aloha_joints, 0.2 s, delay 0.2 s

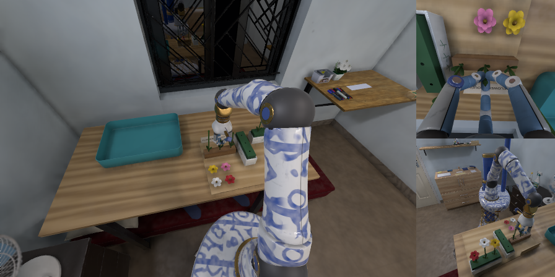R joints -5 34 16 92 -10 55 -56, 537 142 108, 0 0 -100, 17 99 0, 1, tips 0 -9 146, 7 4 146, -7 4 146. Torso joints 475. Base. Camera 18 158 717, 66 6 -75, 9 -100 0
[-0.084, 0.591, 0.282, 1.614, -0.183, 0.966, -0.974, 0.01, 0.000, -0.009, 0.146, 0.007, 0.004, 0.146, -0.007, 0.004, 0.146, 0.475, 0.000, 0.000, 0.000]

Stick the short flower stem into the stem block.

[-0.071, 0.529, 0.295, 1.576, -0.162, 1.064, -0.991, 0.00, 0.000, -0.001, 0.141, -0.003, -0.002, 0.140, 0.003, -0.002, 0.140, 0.475, 0.000, 0.000, 0.000]
